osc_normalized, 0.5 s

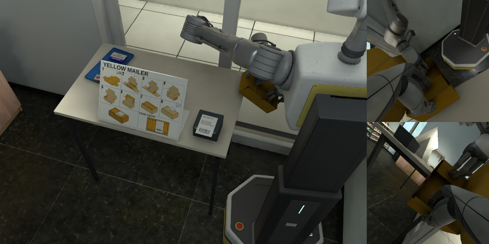R 460 78 711, 10 33 -94, 5 94 33, 5, tips 18 46 133, 26 67 134, 7 66 131, -10 64 129. L 470 216 863, 11 46 -88, 9 88 47, 40, tips 14 -23 134, 25 -78 135, 6 -80 136, -11 -78 131. Base. Camera -788 406 2090, 61 8 -79, 12 -99 -1

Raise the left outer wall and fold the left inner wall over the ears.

[0.000, -0.003, -0.001, 0.178, -0.026, 0.007, 1.00, 0.000, 0.000, 0.000, 0.000, 0.000, 0.000, 0.000, 0.000, 0.000, 0.000, 0.000, 0.000, 0.010, 0.082, -0.046, 0.282, -0.013, -0.001, 0.44, 0.003, -0.037, -0.006, 0.000, 0.029, -0.003, 0.002, 0.012, -0.001, 0.000, 0.038, 0.000, 0.000, 0.000, 0.000]
